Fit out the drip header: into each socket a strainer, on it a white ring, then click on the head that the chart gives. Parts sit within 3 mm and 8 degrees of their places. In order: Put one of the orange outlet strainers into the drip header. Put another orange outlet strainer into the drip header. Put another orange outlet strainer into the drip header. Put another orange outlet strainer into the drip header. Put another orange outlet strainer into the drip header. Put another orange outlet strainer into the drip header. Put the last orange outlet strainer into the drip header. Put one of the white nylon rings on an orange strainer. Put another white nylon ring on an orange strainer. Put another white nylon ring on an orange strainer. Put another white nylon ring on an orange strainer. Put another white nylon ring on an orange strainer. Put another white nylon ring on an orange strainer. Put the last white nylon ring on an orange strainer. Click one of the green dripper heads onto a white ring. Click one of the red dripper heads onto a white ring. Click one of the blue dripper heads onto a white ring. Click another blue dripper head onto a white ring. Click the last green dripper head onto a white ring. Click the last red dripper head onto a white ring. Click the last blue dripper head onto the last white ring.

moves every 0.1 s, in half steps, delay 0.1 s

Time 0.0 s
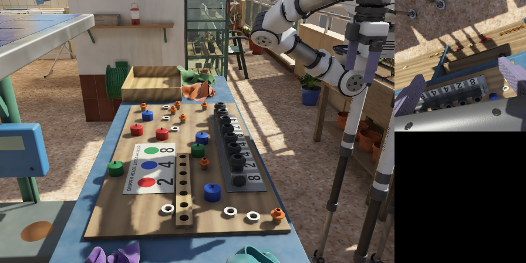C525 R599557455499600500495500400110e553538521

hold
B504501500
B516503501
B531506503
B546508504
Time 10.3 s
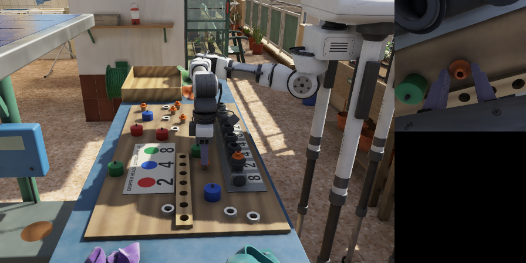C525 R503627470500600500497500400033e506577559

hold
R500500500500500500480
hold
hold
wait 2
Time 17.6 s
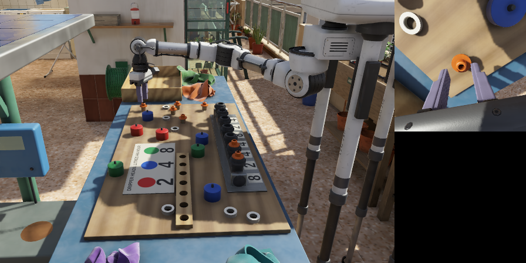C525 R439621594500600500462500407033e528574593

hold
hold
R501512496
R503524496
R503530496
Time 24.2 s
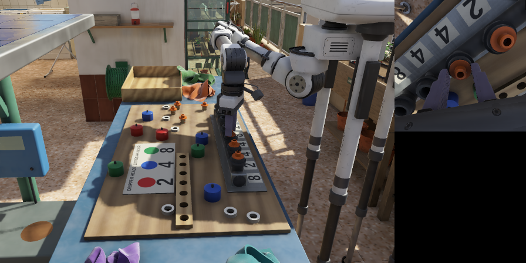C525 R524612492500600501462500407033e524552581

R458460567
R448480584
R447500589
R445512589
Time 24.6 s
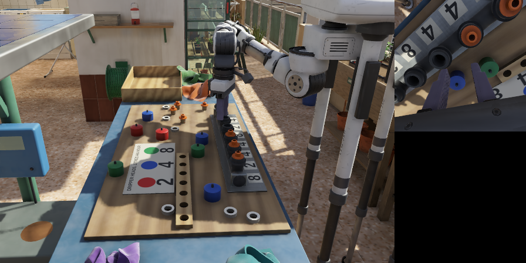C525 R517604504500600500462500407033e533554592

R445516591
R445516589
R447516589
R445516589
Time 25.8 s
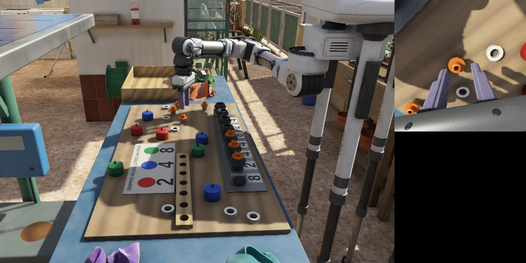C525 R485617558501600500462500407033e555574611

R495512503
hold
hold
hold
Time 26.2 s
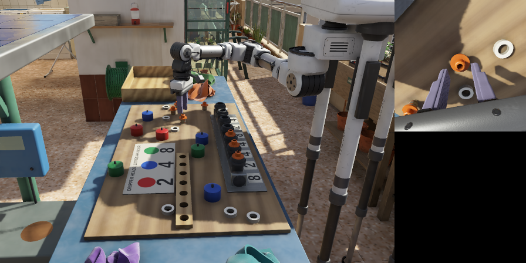C525 R484621560500600500462500407033e556576612

hold
hold
hold
R502500500
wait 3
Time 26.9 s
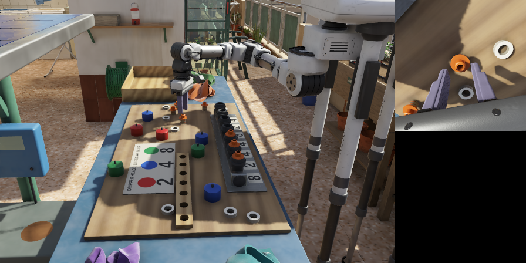C525 R484621560500600500462500407033e556576612

R500514498
R500528498
R502532500
R500524500
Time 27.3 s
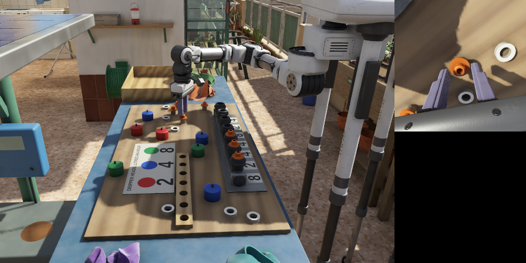C525 R484625559500600500462500407033e556577612

R500514500
hold
hold
R500500500500500500480
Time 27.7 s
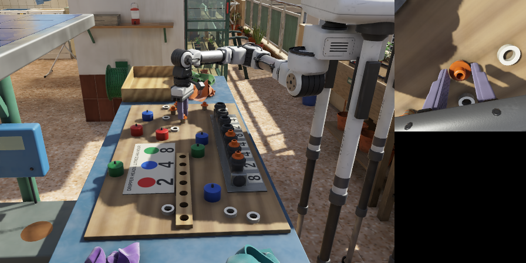C525 R484627560500600500462500407033e556579612

hold
hold
hold
hold
hold
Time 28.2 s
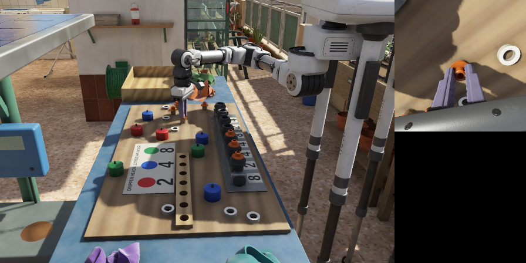C525 R484627559500600500462500407016e556579612

R500500500500500500496
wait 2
R507476491500500500504
R517454478
R537446455
R554450433
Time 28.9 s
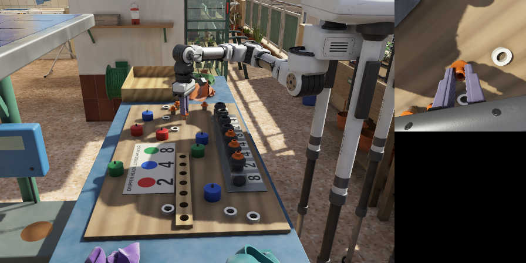C525 R487621556500600500462500407015e556576612

R564456420500500500500
R566460418
R566464416
R566466416
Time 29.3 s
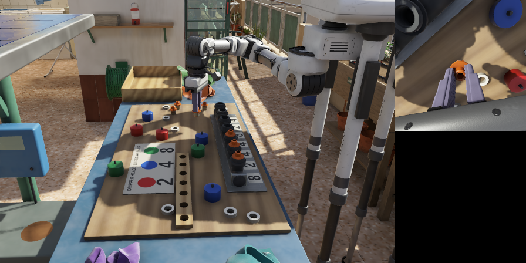C525 R500613540499600501462501407015e554570610

R566466416
R566466416
R568470417
R566476418
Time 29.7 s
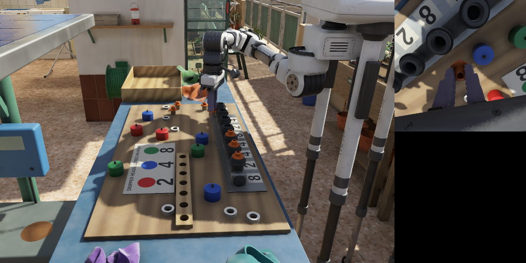C525 R513606523499600501462501407015e548562606

R556492429e463464464
R542508445e470474470
R522510471
R508504489
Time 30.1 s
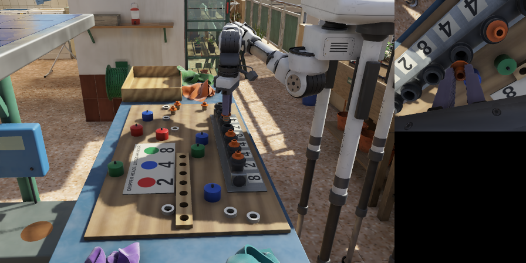C525 R524605510499600501462501407015e540555598

hold
R500500500
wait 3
R498500502
hold
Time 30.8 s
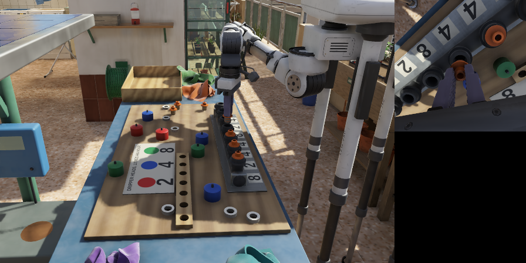C525 R524605509499600501462501407015e539555597

hold
hold
R502510498
R504518499
R502526498
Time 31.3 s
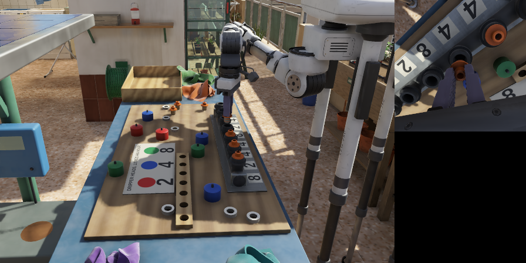C525 R524606509499600501462500407015e539555597

R500528500
R500530500
R502530500
R500520500
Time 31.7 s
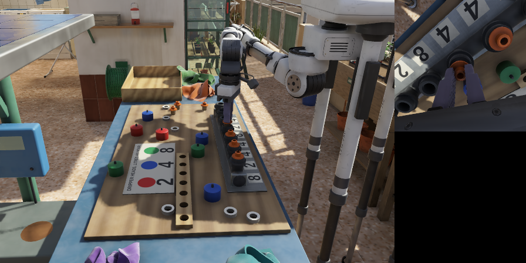C525 R524612509500600501462501407015e538557598

hold
hold
R500500500500500500518
hold
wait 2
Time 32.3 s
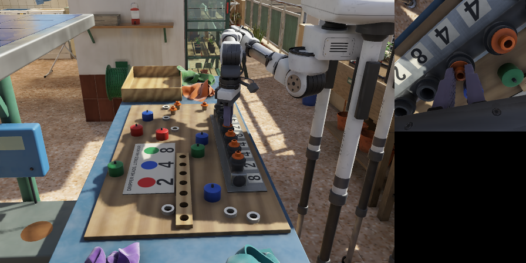C525 R524614509500600501462501407015e538558598

hold
hold
hold
hold
R497472504
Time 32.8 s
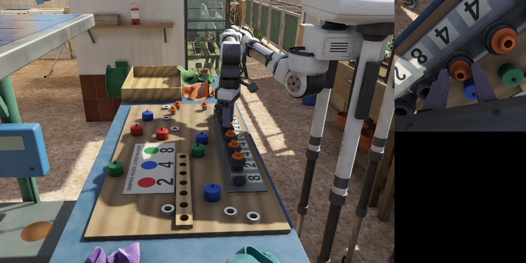C525 R524614509499600501462501407033e538558598

R490444513
R470436540
R452450568
R439478586
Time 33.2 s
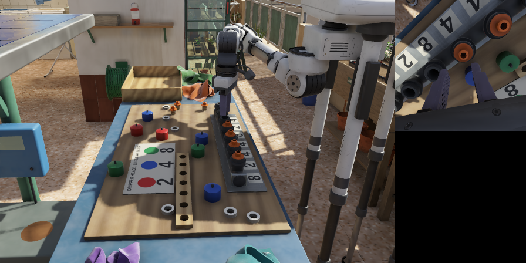C525 R520604515499600501462500407033e542556600

R435504592e553528540
R432522593e558506532
R432528593e553504528
R434528594e539516522
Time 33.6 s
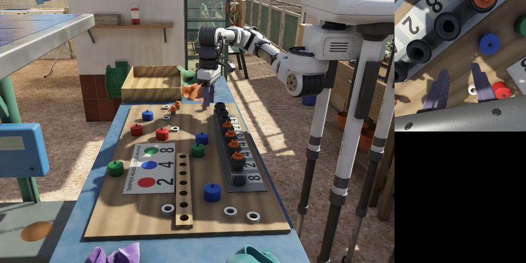C525 R507604534500600500462500407033e553561608

R434530594
R432530593
R432530593
R434528594
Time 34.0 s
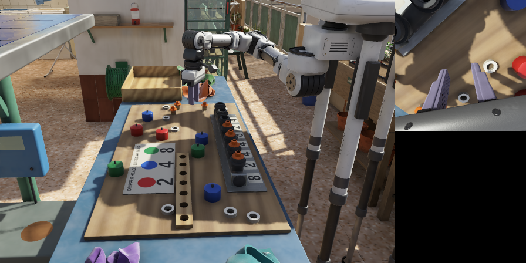C525 R494610553500600500462500407033e559566612

R434530594
R432530593
R433534589
R445536575
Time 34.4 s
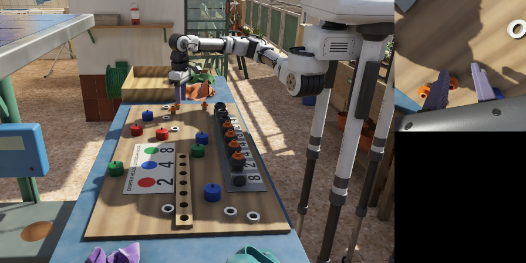C525 R480616573500600500462500407033e560571613

R458534557
R475522531
hold
hold
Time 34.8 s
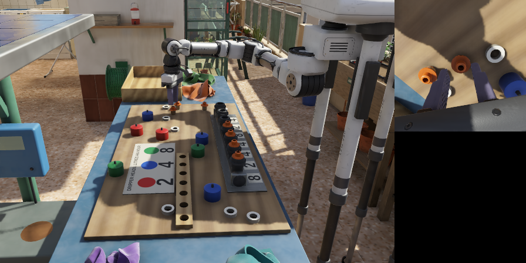C525 R473621583500600500462500407033e557574612

R500498500502500500500
R500502500
R498514498
R499526496
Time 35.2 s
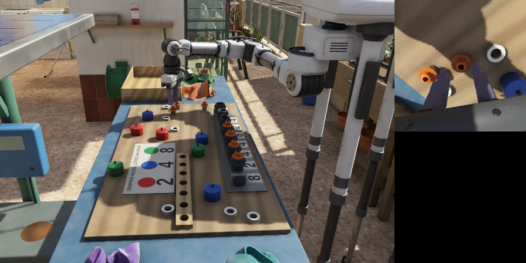C525 R473622583500600501462501407033e557574612

R500528498
R500522500
R500514500
hold
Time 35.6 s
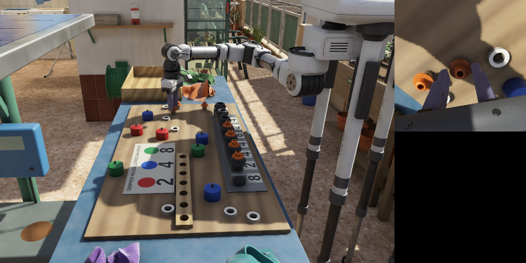C525 R473627583500600501462501407033e557576612

hold
R500498500500500500480
hold
R500500500
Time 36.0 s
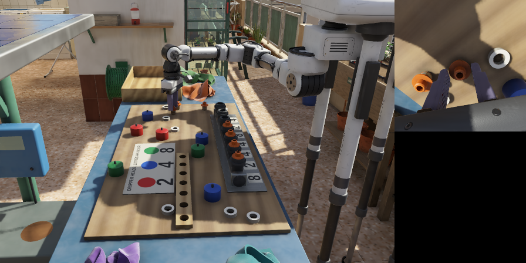C525 R473627583500600501462501407033e557577612

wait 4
R500500500500500500496
hold
hold
R512484490500500500504
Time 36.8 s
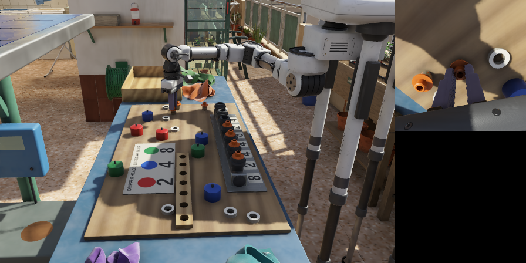C525 R473627583500600501462501407016e557577612

R524466475
R543458454
R558462435
R567468427
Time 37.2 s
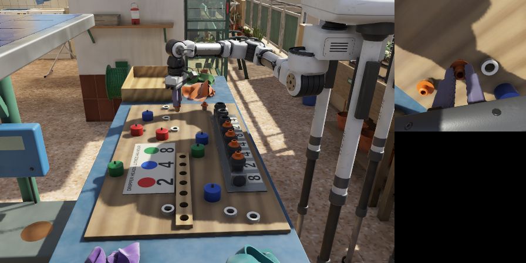C525 R479621576500600501462501407016e559574613

R569470425
R571470423498500500500
R571470423
R571472423
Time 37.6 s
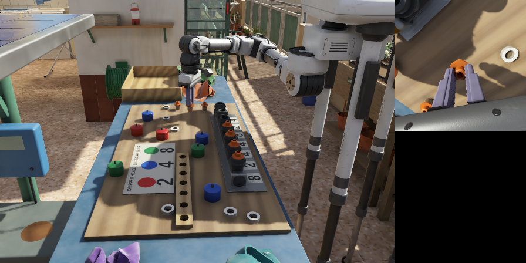C525 R493615560499600501462501407016e563570614

R569472423
R569470425
R569470423
R571472423
